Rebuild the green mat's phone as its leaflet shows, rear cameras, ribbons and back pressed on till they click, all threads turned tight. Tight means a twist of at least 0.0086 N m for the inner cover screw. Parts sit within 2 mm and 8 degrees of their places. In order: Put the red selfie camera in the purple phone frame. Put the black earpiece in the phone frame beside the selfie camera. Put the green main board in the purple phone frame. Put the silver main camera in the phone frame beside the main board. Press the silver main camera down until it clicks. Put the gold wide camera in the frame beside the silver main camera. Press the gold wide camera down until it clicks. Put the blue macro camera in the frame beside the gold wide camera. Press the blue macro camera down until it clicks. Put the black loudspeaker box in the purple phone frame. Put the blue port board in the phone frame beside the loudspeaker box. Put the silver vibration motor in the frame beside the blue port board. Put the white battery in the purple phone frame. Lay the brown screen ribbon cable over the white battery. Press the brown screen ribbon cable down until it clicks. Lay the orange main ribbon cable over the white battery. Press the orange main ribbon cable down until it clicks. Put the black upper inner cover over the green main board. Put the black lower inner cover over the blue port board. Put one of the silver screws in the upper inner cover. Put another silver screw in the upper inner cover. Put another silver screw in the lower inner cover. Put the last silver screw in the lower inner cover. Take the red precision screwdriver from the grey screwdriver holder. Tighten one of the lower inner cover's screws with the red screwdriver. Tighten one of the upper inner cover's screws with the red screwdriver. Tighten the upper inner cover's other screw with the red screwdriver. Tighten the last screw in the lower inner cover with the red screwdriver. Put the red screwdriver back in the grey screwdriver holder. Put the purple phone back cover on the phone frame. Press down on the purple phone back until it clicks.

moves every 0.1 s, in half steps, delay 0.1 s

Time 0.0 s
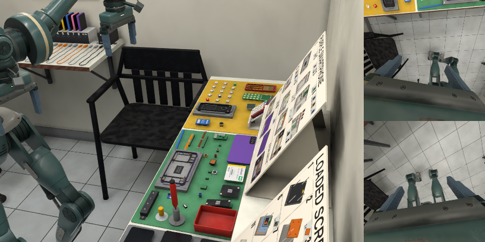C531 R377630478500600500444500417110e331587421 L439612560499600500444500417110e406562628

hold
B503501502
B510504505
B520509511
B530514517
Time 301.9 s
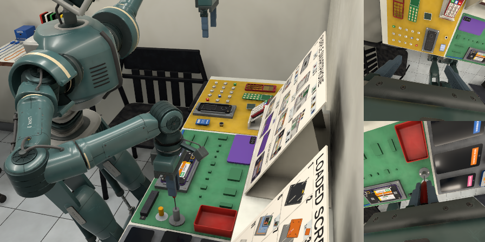C531 R480664438501600500471500404014e414615404 L514612592499600500471500404110e462563646

R500512500
R500512500
R500512500
R500512500
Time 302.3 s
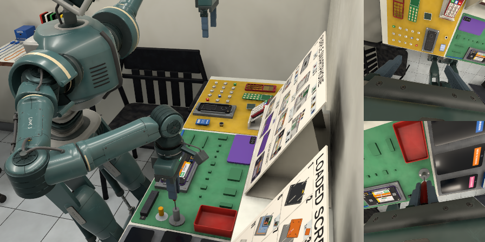C531 R480666438501600500471500404014e414616404 L514612592499600500471500404110e462563646

R500510500
R500510500
R500512500
R500512500
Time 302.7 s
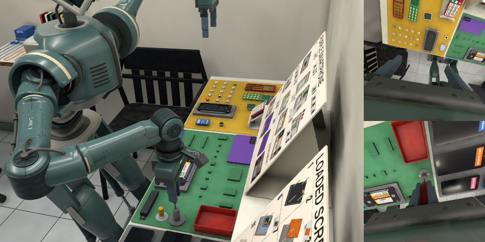C531 R480669438501600500471500404014e414617405 L514612592499600500471500404110e462563646

R500512500
R500510500
R500510500
R500510500
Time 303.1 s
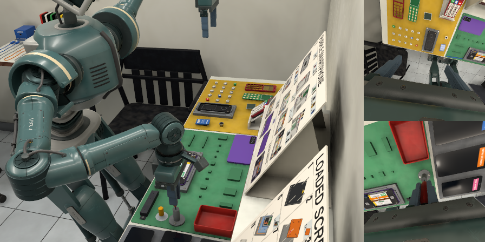C531 R480671438501600500472500404014e414617405 L514612592499600500471500404110e462563646

hold
hold
R500502500500500500540
R500502500500500500540
R500502500500500500540
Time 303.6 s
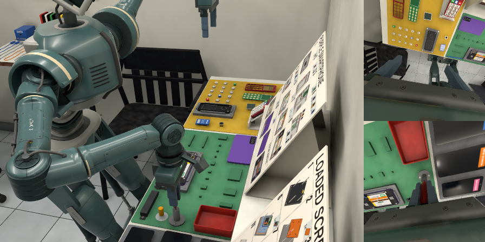C531 R480672438501600500471500404017e414618405 L514612592499600500471500404110e462563646

R500500500500500500540
R500500500500500500540
R500500500500500500540
hold
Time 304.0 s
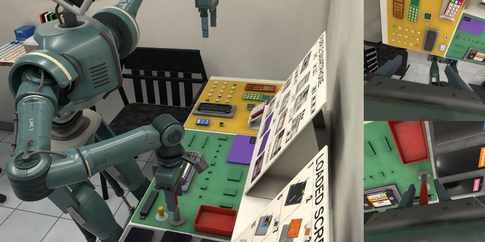C531 R480672438501600500471500404053e414618405 L514612592499600500471500404110e462563646

hold
hold
hold
hold
